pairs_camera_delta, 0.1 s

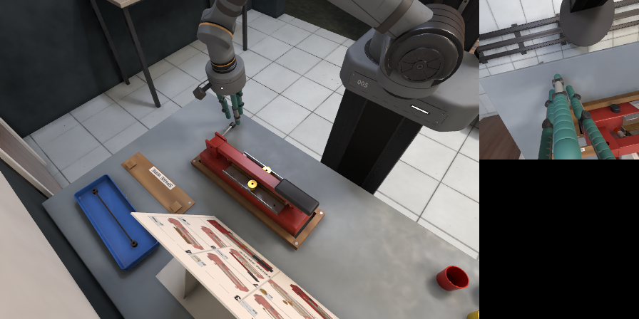R -14 -139 876, 13 51 85, 97 11 -21, 31. Base. Camera 665, -3 -59 -80

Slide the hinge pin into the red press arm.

position x=+0 y=+1 z=+1 rotation rx=+0.0 ry=-0.2 rz=-0.2 | base forward=+0 left=+0 turn_left=+0.0
